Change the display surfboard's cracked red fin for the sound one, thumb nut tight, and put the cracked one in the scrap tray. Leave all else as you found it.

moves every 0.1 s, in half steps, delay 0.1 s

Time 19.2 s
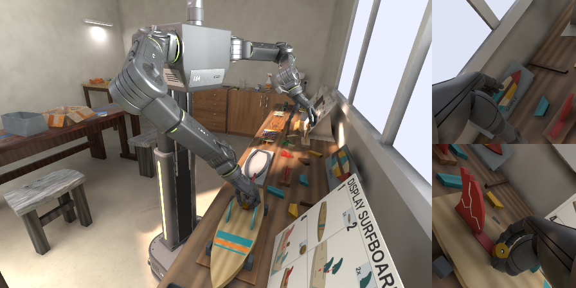C522 R526610394500600499599500487019t514523604i521554605m505555605r492533550l483533546e457513371 L591561469500600500425500567080t513510603i518411604m503410605r489410602l476412586e586493556

R498496500500406500500
R498498500500406500500
R498498500500406500500
R498496500500404500500r500501499l500501499e550494514
R500496500500404500500e544514514
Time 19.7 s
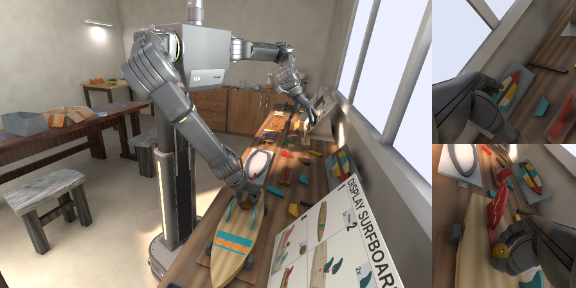C522 R526610394500600499586500552019t513523604i521554605m505555605r492533549l482534544e465506371 L591561469500600500425500567080t513510603i518411604m503410605r489410602l476412586e586493556

R498498500500404502500e534526517
R498498500500402502500e533538520
R496498499500396502500r499501500e538546527
R498498500498390502500e547548533
R498498500498380502500
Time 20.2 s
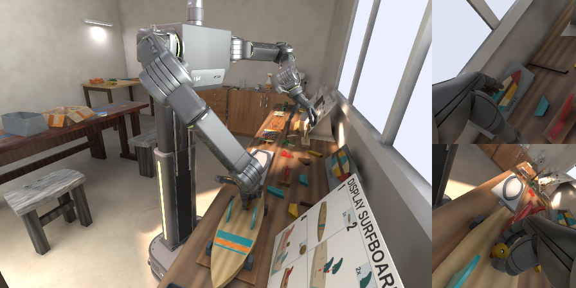C522 R526610394501600500532500595019t513523604i521554605m505555605r492534548l482535543e472511374 L591561469500600500425500567080t513510603i518411604m503410605r489410602l476412586e586493556

R498498500498370502500
R498498500500364502500r500501499
R500498500500360502500
R500498502500360502500
R500498502498358502500
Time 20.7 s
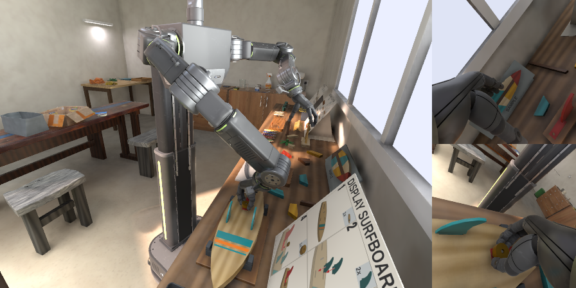C522 R526610394501600500446500584019t513523604i521554605m505555605r491536547l482535543e487516383 L591561469500600500425500567080t513510603i518411604m503410605r489410602l476412586e586493556

R498498502498358502500
R498498502498358502500
R498498502500358502500e545464531
R498498502500358502500
R498498502500358502500e521464510
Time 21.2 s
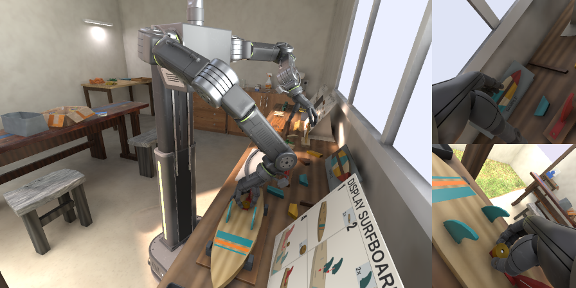C522 R526610394500600500400500500019t513523604i521554605m505555605r491536547l482535543e499513391 L591561469500600500425500567080t513510603i518411604m503410605r489410602l476412586e586493556

R498498502500358500500e503474494
R498498500500360500500e484484479
R498498502500360500500e469492468
R498498502500360500500e453502457
R499498504500362500500
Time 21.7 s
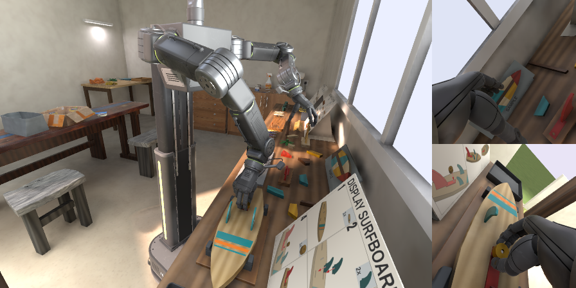C522 R526610393500600500447500415019t513523604i521554605m505555605r491536547l482535543e499507390 L591561469500600500426500567080t513510603i518411604m503410605r489410602l476412586e586493556

R499498504500372498500e464482465
R499498504500390498500e464482467
R497498504500426498500
R497498504500460500500
hold
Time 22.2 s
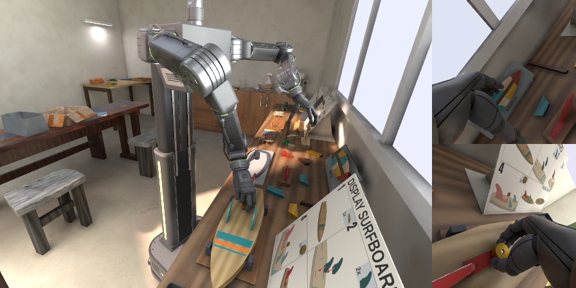C522 R526610393500600500527500404019t513523604i521554605m505555605r491536547l482535543e492505383 L591561469500600500426500567080t513510603i518411604m503410605r489410602l476412586e586493556

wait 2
Ri498492498m500491496
hold
Rt500509498i499496499m500495498
Rt500499500i501500500m499500500e489506494
R496494501500508498500i501501500m500501500
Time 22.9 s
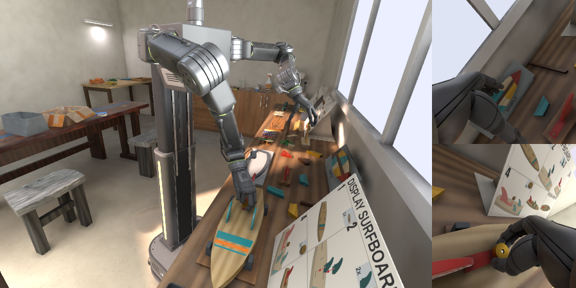C522 R526610394500600500534500406020t513522604i520555605m506556605r491536547l482535543e491505382 L591561469500600500425500567080t513510603i518411604m503410605r489410602l476412586e586493556

R496490501500520498500t500498500i500501500m500501500
R496486499500546500500t500498500i500502500m500502500
R498488500500578500500t500497500i500502500m500503500
R498492502500608500500t500495500i500505500m500505500r500500502l500500502e526524525
R498494502500630500500t500496500i499505500r500499503l500499503e536520533
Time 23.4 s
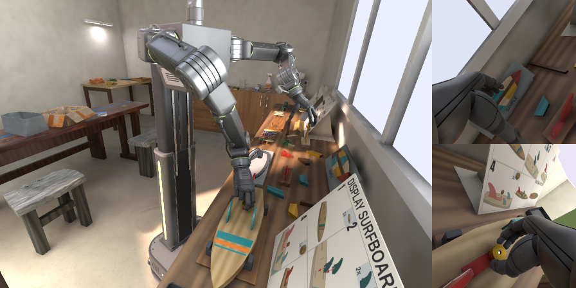C522 R526608394500600500505500400027t513519605i521558605m505559605r491536547l482535543e490507382 L591561469500600500425500567080t513510603i518411604m503410605r489410602l476412586e586493556

R497494504500640500500t500498500r500499506l500499505e538514536
R497492504500644500500r500499505l500499504e536508533
R497492504500644500500r500500503e533504531
R497492504500646500500r500500502e522504523
R500492502502646500500l500500501e512506514
